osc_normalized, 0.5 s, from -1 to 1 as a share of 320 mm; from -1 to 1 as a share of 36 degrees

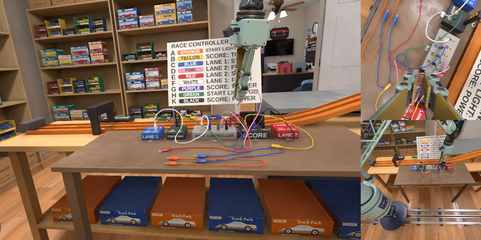R 794 490 194, -11 13 -99, -29 94 16, 11. Base. Camera 708 -307 303, -17 95 -25, 99 16 -7

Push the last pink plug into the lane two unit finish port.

[0.430, 0.094, -0.040, 0.119, -0.557, 0.186, 1.00, 0.000, 0.000, 0.000]
